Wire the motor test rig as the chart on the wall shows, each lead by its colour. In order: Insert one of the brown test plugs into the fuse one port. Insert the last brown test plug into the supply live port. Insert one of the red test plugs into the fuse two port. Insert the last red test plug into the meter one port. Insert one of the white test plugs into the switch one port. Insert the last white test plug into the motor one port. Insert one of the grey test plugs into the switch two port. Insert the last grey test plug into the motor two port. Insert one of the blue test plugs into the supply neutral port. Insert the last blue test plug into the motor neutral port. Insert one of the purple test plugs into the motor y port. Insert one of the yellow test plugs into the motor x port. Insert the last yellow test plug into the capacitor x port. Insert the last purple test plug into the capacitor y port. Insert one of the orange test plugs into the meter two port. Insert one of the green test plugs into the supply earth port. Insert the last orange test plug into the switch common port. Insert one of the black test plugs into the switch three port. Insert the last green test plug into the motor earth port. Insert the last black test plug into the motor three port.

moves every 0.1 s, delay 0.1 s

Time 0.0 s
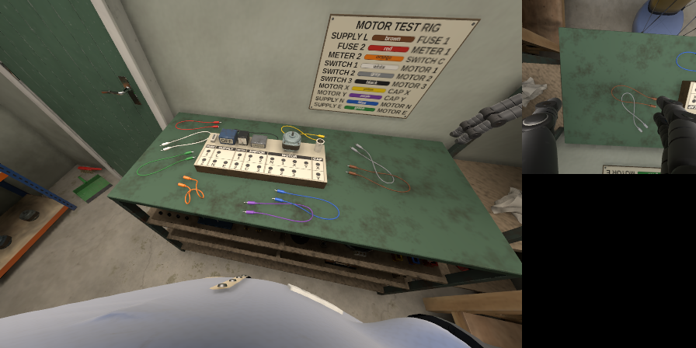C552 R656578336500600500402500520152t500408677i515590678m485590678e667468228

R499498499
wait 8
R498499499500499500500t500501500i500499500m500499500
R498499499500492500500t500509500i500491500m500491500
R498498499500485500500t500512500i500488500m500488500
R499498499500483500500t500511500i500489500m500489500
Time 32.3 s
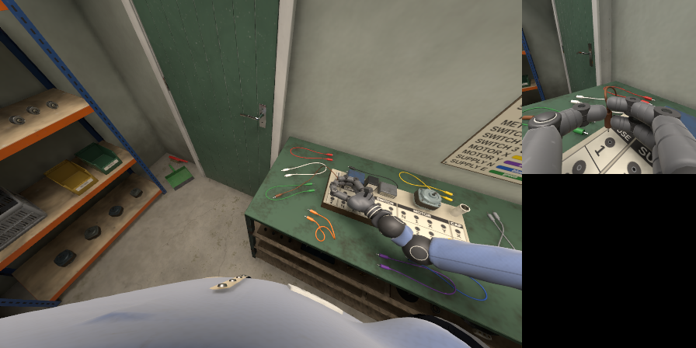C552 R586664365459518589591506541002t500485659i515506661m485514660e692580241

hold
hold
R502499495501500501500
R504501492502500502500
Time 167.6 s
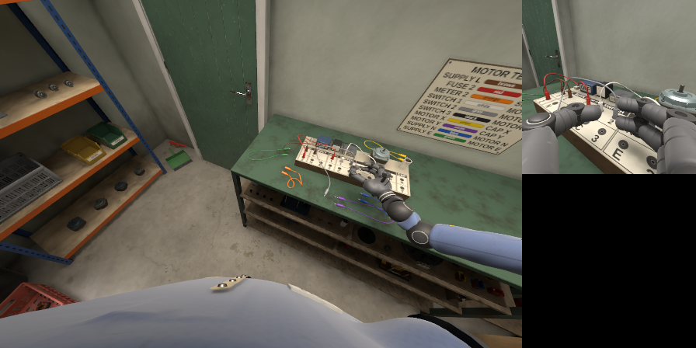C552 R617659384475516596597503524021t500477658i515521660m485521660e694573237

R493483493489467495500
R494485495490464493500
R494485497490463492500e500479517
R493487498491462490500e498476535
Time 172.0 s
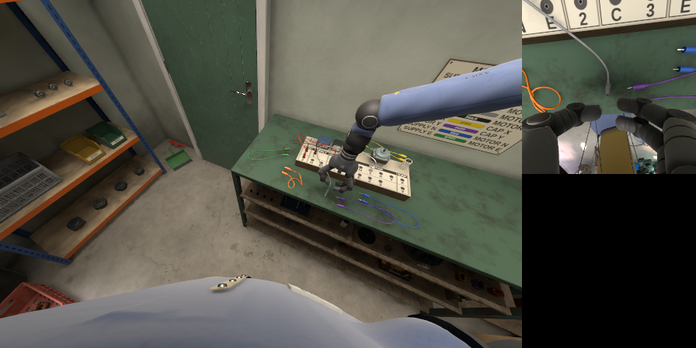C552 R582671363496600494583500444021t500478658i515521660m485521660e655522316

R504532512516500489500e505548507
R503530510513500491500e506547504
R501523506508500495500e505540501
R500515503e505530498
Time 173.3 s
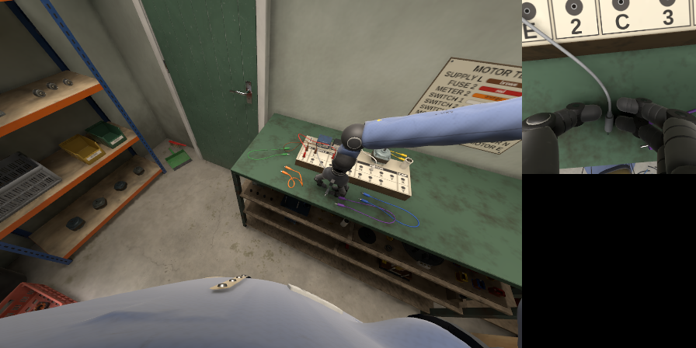C552 R584687369509599514583500444021t500478658i515521660m485521660e658545317

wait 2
R498499498
hold
R498499498
hold
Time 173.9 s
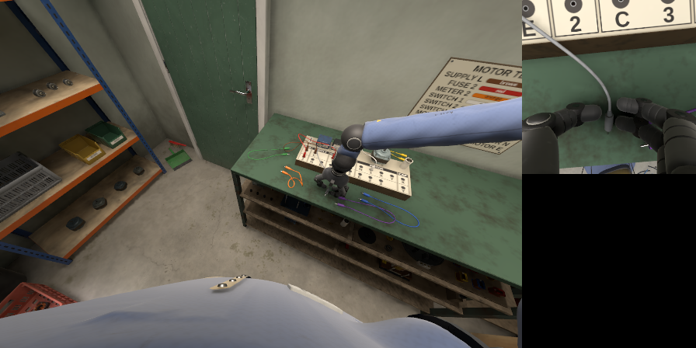C552 R584687369509599514583500444021t500478658i515521660m485521660e658545317

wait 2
Rt500505500i500495500m500495500
hold
Ri500495500m500495500
Rt500503500i500495500m500495500
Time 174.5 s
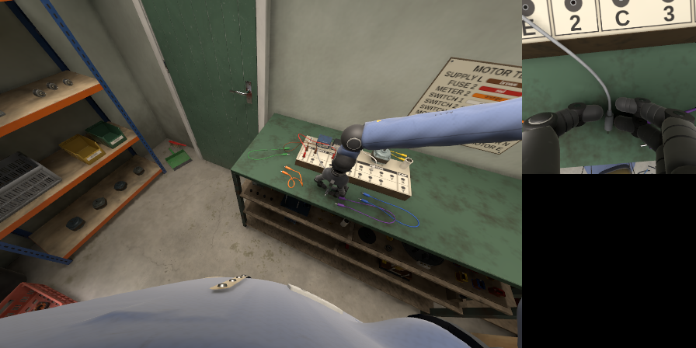C552 R584687369509599514583500444013t500482658i515517660m485517660e658545317

Rt500503500i500495500m500495500
Rt500500501i500495500m500499500
Rt500498500i500495500m500501500
Ri500495500
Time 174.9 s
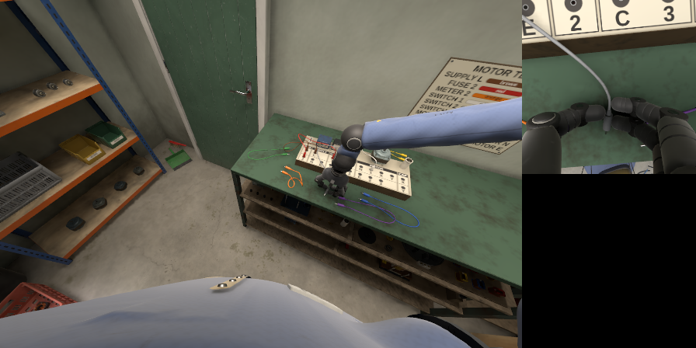C552 R584687369509599514583500444008t500483659i515512660m485515661e658545317

Ri500495500
Ri500495500
Ri500495500
Rt500503499i500499499m500498499
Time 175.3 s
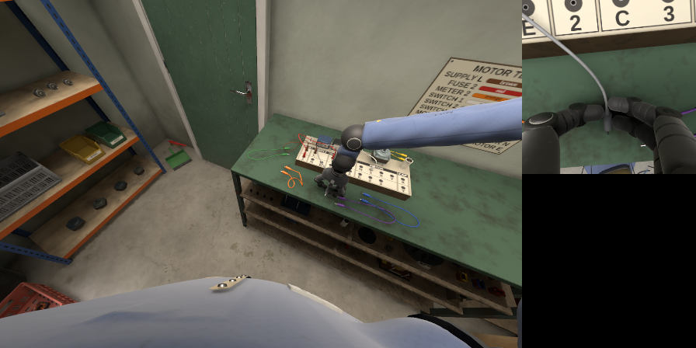C552 R584687369509599514583500444008t500481659i515506661m485516661e658545317

Rt500506498i500498498m500496498
Rt500505498i500499498
R499497500
R499495500
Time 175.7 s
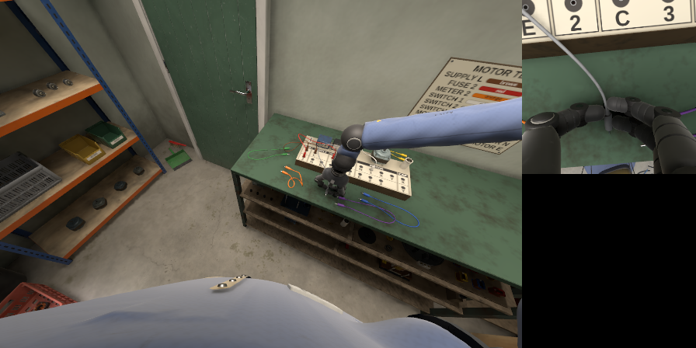C552 R584687369509599514583500444005t500483658i515506660m485515660e658545317

R499492499
R499487499
R499479499t500504499
R499470499
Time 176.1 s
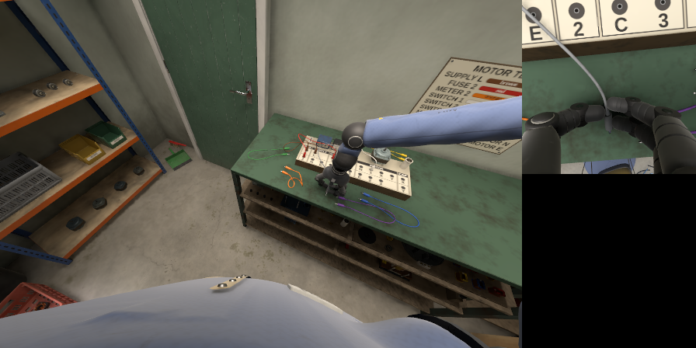C552 R584684369509599514583500444005t500483658i515506660m485515660e659543317

R498472499i500498499
R498485499500500499500t500504498i500497499m500495499
hold
Rm500495498
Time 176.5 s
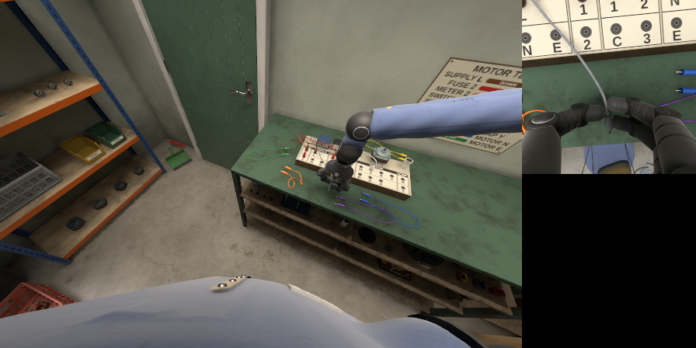C552 R584675369510598515583500444005t500483659i515506660m485515661e660537315

Rt500505497i500496498
Rm500495497
R499493499500501500500
R499484499500505500500e500489498
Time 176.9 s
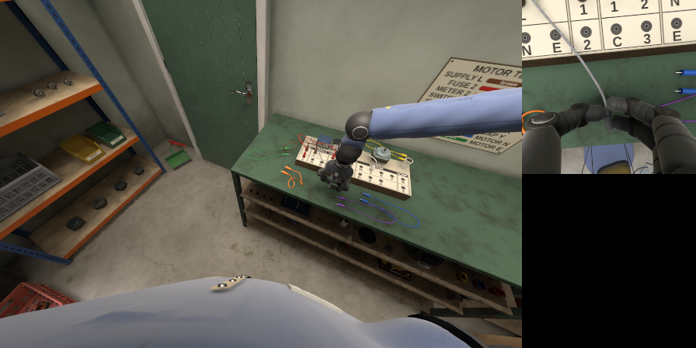C552 R584675369510598514583500443004t500484658i515505660m485515661e660537315

R499470499500510500500t500506497
R498455500500515500500m500494497
R499444500500522500500i500496498
R502436501499529499500t500507497e496463494
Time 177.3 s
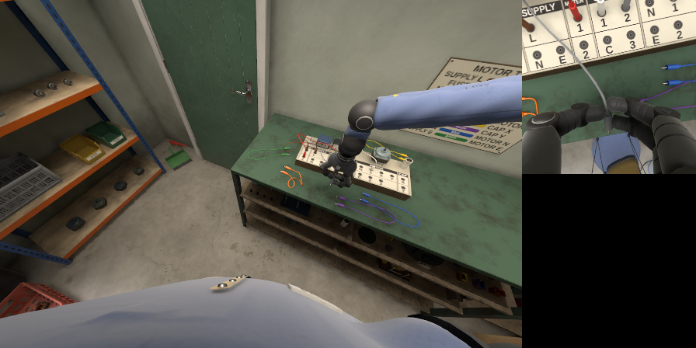C552 R584659369512598513571501429004t500484658i515505660m485515660e659526313

R505435502499535499500e493463495
R508438503499542499500m500493497e494468494
R512445503499547499500e496474493
R515453503499550499500e498481493
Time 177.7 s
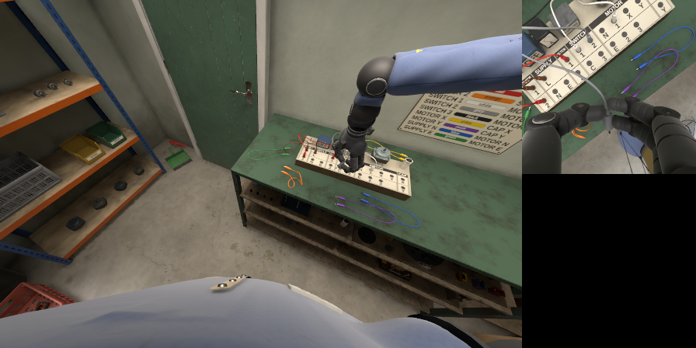C552 R588633369517599504521501402003t500484659i515505660m485515661e657511309

R517462504499552499500e499483493
R518474504499551499500e494474493
R518484504499550499500e487461492
R518490503499551499500e482455491
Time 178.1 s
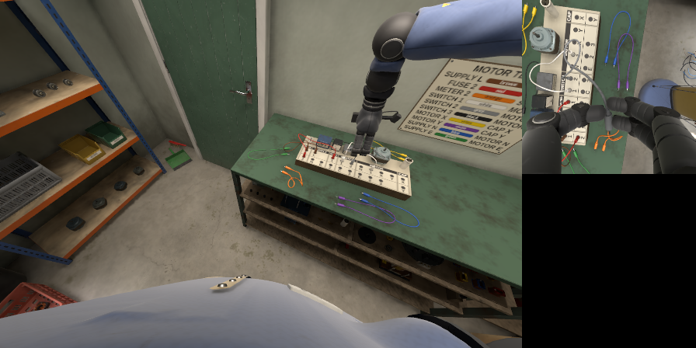C552 R595619371514599491446500416003t500484659i515505660m485515661e654498305

R519493503498551498500e491474492
R521496503497551498500e506502495
R522499504495551498500e513517497
R523500504492551499500e508511498
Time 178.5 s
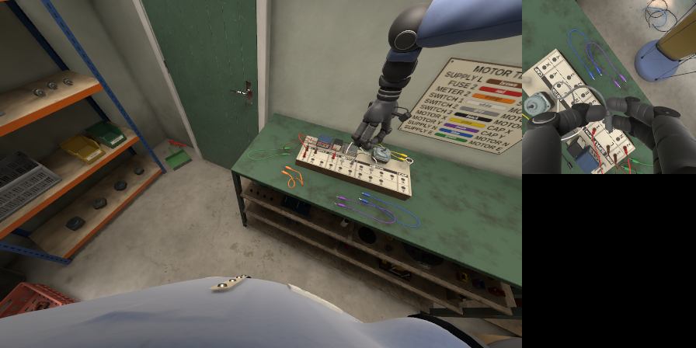C552 R605617372504598479402500480003t500484659i515505660m485515661e655494302

R521500503490550501500e509512497
R519497503489549503500e519522492
R521498502488550505500e529534485
R522499502489549508500e536540475
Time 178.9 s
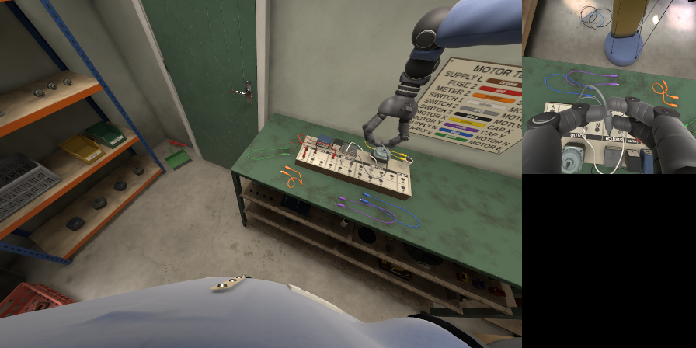C552 R614617374480593470417500555003t500484659i515505660m485515661e663503297

R521500501490545510500e541547465
R518500500493539511500
R514500499495533511500
R512499499497531511500
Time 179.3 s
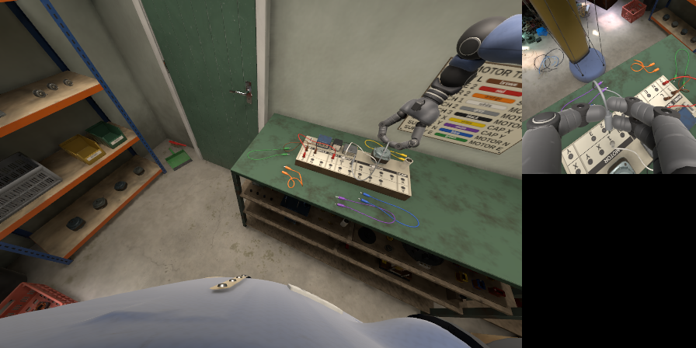C552 R622617375449584481467501595003t500484659i515505660m485515661e679522279

R511500499499530511500
R511502498500530512500
R511503498501530512500e524540435
R511505498503530513500e520538430
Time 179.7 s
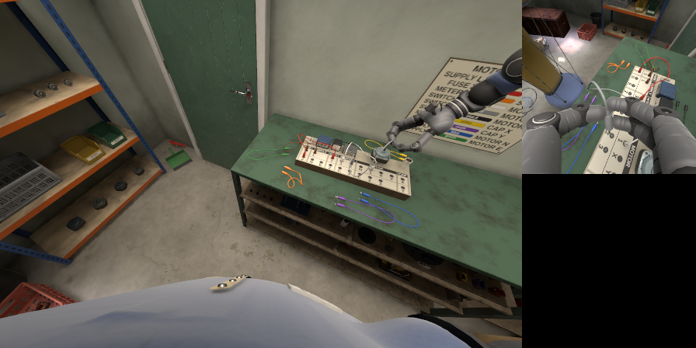C552 R628618376432573507513503599003t500484659i515505660m485515661e692539253

R509507498505529513500e515535430
R508509498506529512500e510530432
R507516499508531513500e505528432
R506523498510532514500e502523437
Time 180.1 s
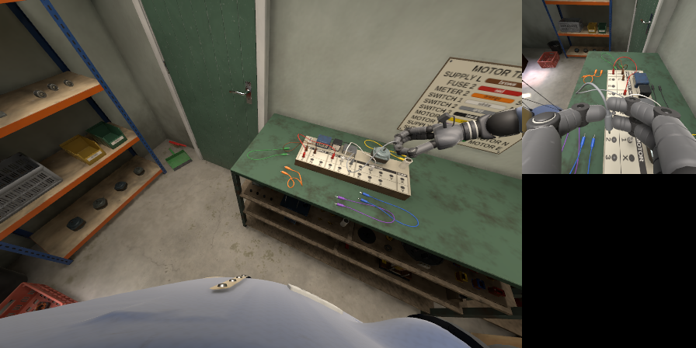C552 R633622377431559542554504584003t500484659i515505660m485515661e696552225

R505526497512531514500
R502530498513526512500
R500536498514522510500
R499539499514519509500
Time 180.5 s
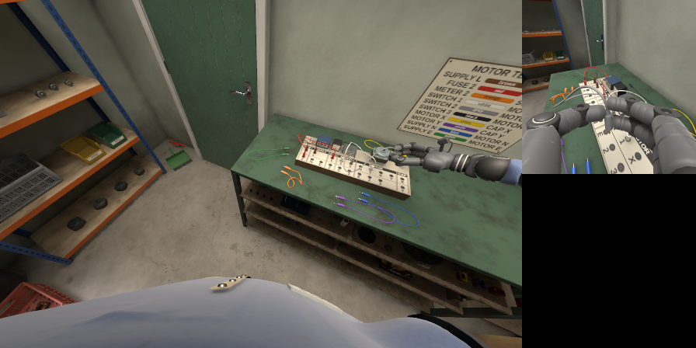C552 R636635378446537576583506556003t500484659i515505660m485515661e695558211

R498542500513514508500
R495548502511508507500
R494542505508504504500e499521542
R492533508505502502500
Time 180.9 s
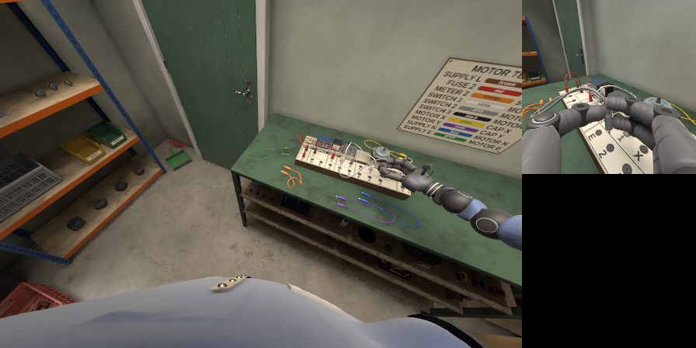C552 R637654379457519588590508542003t500484659i515505660m485515661e695566224

R492519508
R493512504
R496504501
hold
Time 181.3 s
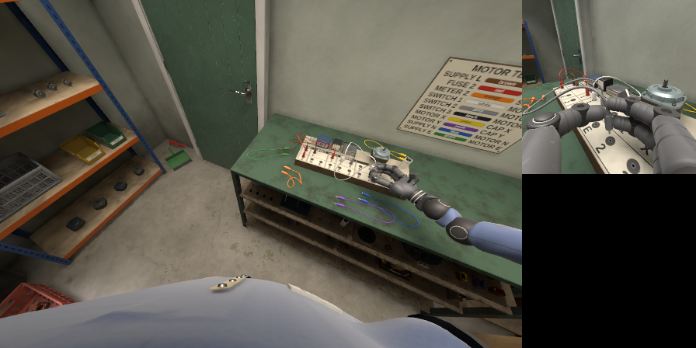C552 R635663381458516589591508541003t500484659i515505660m485515661e694570230

R499499500
hold
hold
hold
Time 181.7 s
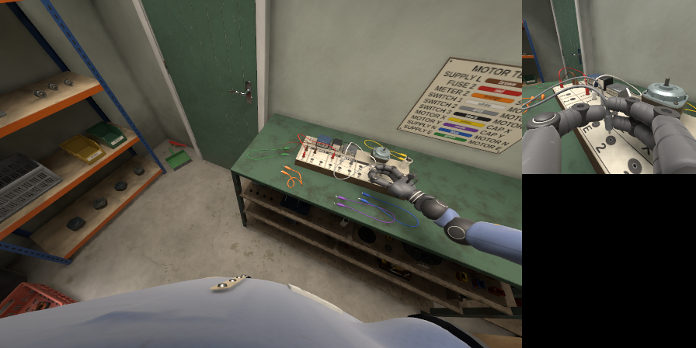C552 R635663382458516589591508541003t500484659i515505660m485515661e694570231

R498497499
hold
hold
R499498500
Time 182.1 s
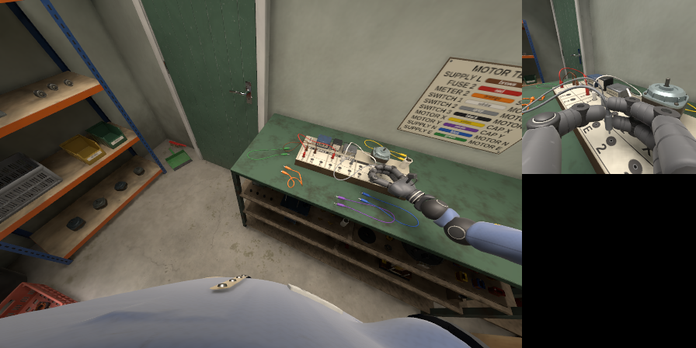C552 R634663381458516589591508541003t500484659i515505660m485515661e694570231

hold
hold
R502502497499501501500
R505506495497501503500
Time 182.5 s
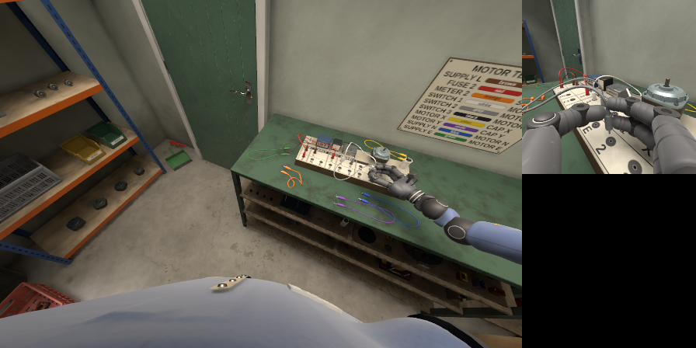C552 R635663382458516589591508541003t500484659i515505660m485515661e694570230

R503505497
R499503500
R497503502
R497503502
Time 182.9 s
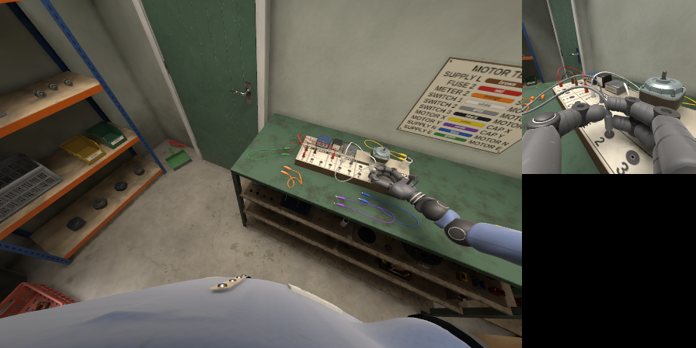C552 R636666381458517589591512540003t500484659i515505660m485515661e694571231

R498502501
R499502500
R499502499
R499502499
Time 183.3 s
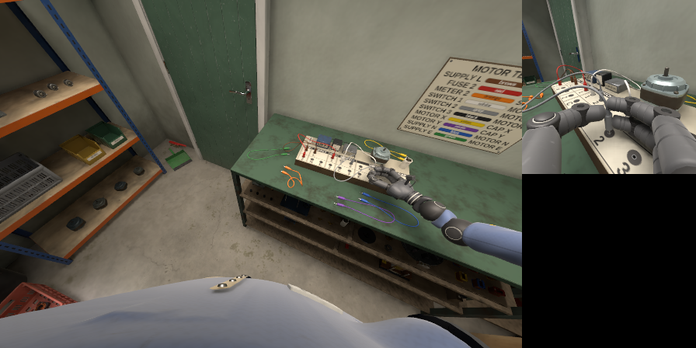C552 R635667382458517589591512540003t500484659i515505660m485515661e694572232

hold
R499500499
hold
hold
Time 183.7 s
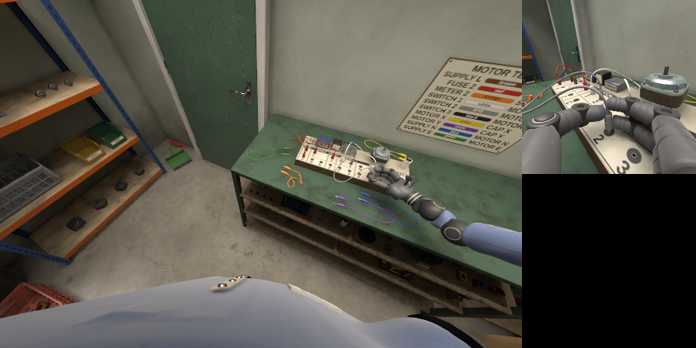C552 R636668382458517589591512540003t500484659i515505660m485515661e694572233

Rt500510494i500492495m500490495
R499501499t500515491i500488493m500486493
R499503499
R498505499t500515491
R498506499t500515491m500486493
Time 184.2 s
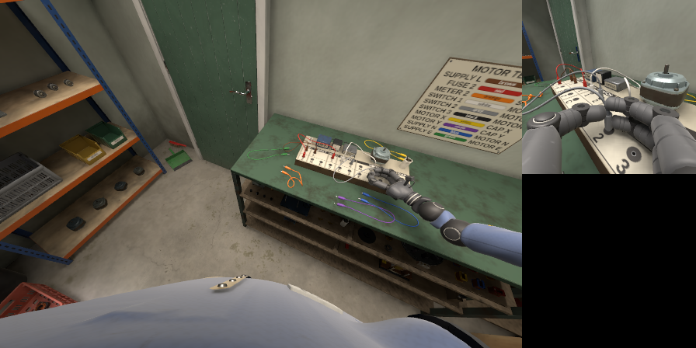C552 R636669382458517589591511540001t500485658i515503659m485514660e694573234

R498508499
R498508499e499507502
Re499508499
R498504499
